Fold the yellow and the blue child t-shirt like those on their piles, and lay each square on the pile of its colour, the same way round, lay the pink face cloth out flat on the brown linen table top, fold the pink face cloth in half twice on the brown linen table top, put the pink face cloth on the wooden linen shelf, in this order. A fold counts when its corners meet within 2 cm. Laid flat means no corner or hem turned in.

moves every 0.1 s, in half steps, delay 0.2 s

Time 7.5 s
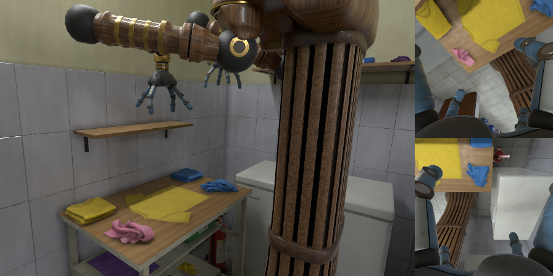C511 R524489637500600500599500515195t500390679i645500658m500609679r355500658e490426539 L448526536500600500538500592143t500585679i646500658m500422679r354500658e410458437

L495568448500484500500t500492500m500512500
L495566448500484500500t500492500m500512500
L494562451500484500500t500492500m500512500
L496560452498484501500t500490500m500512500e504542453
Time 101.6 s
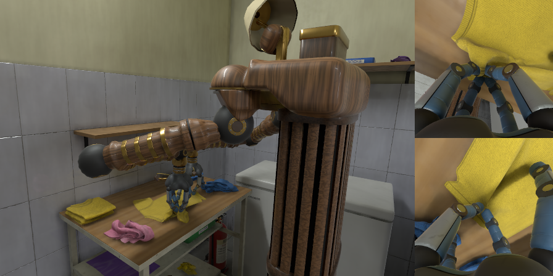C511 R481645591500600500419500559000t500486681i616500677m500506680r384500677e574570637 L469639526500600500435499576004t500512678i515500679m498489680r486498678e414558439

R492498506
R494496505
R495496504
hold
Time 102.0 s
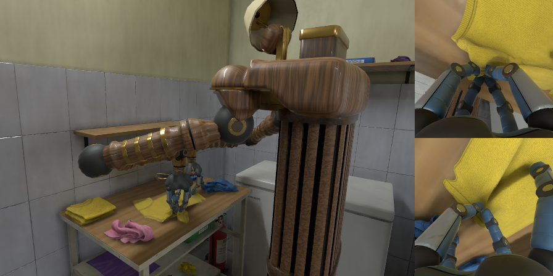C511 R480645591500600499419501559000t500486681i616500677m501505680r384500677e574570637 L470639526500600500435499576004t500512678i515500679m498489680r486498678e414558439

hold
R500496500 L502496496
R505492496 L505492493
R509490493e502494503 L505490491
R513490490e504492505 L507490489
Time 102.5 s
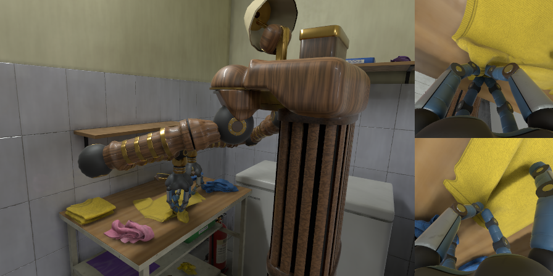C511 R481644591500600499419501559000t500486681i616500677m501505680r384500677e574570637 L470639526500600500435499576004t500512678i515500679m498489680r486498678e414558439

R516490488501502502500 L508488488
R517488486 L510488490
R519488485 L510486490
R522490485 L510486487
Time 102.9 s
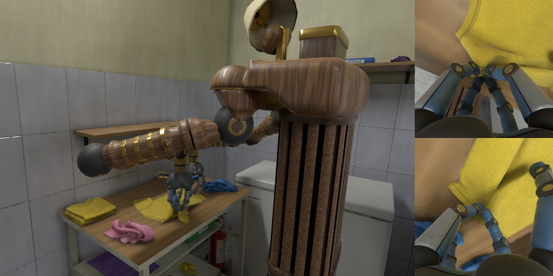C511 R484642589499600500420499560000t500486681i616500677m501505680r384500677e576569638 L471636524499600501435499576004t500512678i515500679m498489680r486499678e414557438

R520490484 L510486487499500498500
R519488482 L510486487
R519488482 L508486488
R519490485 L508486488e500500497
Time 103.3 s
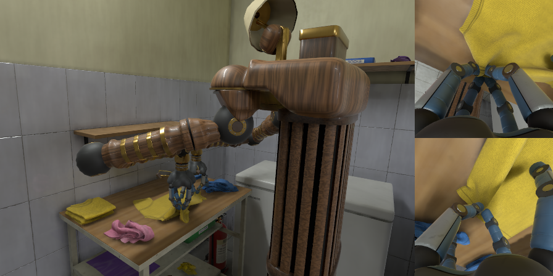C511 R488640586499600500420499560000t500487681i616500677m501505680r384500677e578570638 L473634522500600500435500576004t500512678i515500679m498489680r486499678e413556437

R517492486 L508486488e500500497
R516492488 L508488488e500500497
R514492489 L507490489
R513492490 L505492491
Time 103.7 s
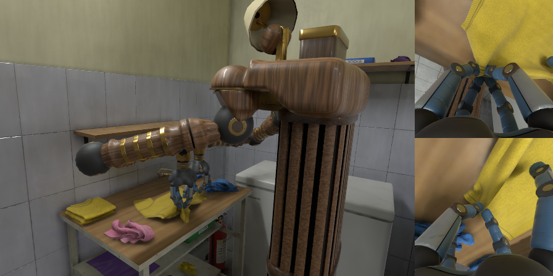C511 R492639583499600500420499560000t500487681i616500677m501505680r384500677e580570638 L475631520500600500435500576004t500513678i515500679m498489680r486499678e413556436

L502494493
hold
hold
L499494496
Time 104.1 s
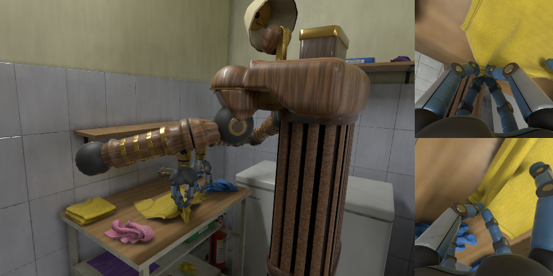C511 R493638582499600500420499560000t500487681i616500677m501505680r384500677e581570638 L476630519500600500435500576004t500513678i515500679m498489680r486499678e413556436

L501492494t500490495i483500491m502518489r515501492
L502490496t500487493i479500488m503522486r519501489
L500490497t500487492i479500487m503523485r519501488
Lt500487492r520501488
Li479500487
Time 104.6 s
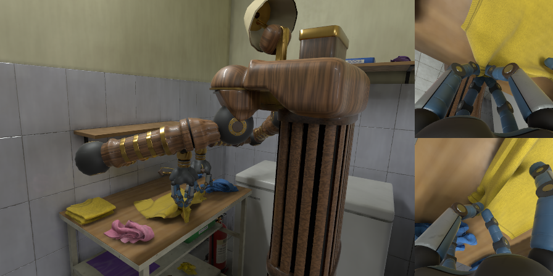C511 R493638582500600500420500560000t500487681i616500677m501505680r384500677e581570638 L476629519500600500435500576003t500512678i514500679m497489680r486499678e413555437

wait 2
L499494496
L499492496
L499490496
L499490496
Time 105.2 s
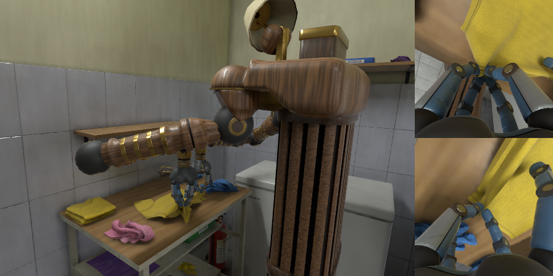C511 R493638582499600500420500560000t500487681i616500677m501505680r384500677e581570638 L476629519500600500435500576003t500512678i514500678m497489680r486499678e413555437

hold
hold
hold
L501492494
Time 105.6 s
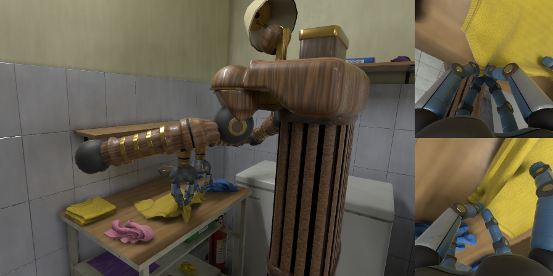C511 R493638582499600500420500560000t500487681i616500677m501505680r384500677e581570638 L476628519500600500435500576003t500512678i514500679m497489680r486499678e413554437

L501490494
L499488496
L499488496
hold
hold
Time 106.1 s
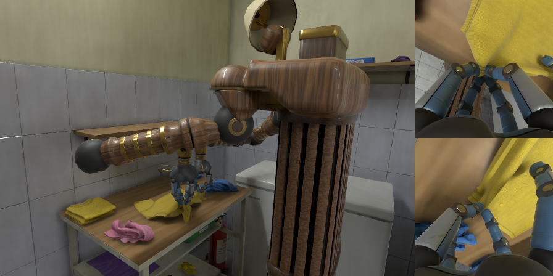C511 R493638582499600500420500560000t500487681i616500677m501505680r384500677e581570638 L476626519500600500435500576003t500512678i514500679m497489680r486499678e413553437

hold
L499492496
L499488496
L499486496
L499488496
L499490496
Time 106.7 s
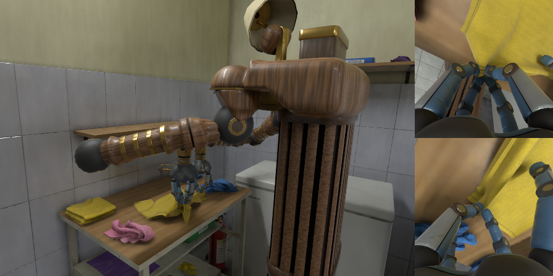C511 R493638582499600500420500560000t500487681i616500677m501505680r384500677e581570638 L476626519500600500435500576003t500512678i514500679m497489680r486499678e413553437

hold
hold
L499488496
L499486496
L499486496
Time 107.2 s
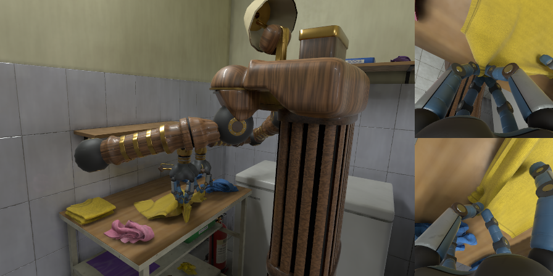C511 R493638582499600500420500560000t500487681i616500677m501505680r384500677e581570638 L476625519500600500435500576003t500512678i514500679m497489680r486499678e412553437

L499484496
hold
hold
hold
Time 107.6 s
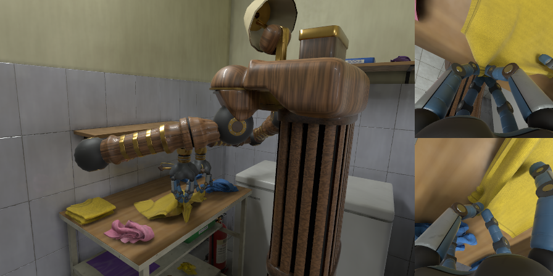C511 R493638582500600500420500560000t500487681i616500677m501505680r384500677e581570638 L476624519500600500435500576003t500512678i514500679m497490680r486499678e412552437

L499486496
L499484496
L499482496
L499482496
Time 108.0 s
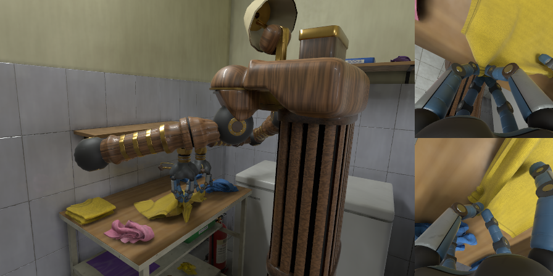C511 R493638582500600500420500560000t500487681i616500677m501505680r384500677e581570638 L476623519500600500435500576003t500512678i514500679m497490680r486499678e412552437

hold
hold
L498488497
hold
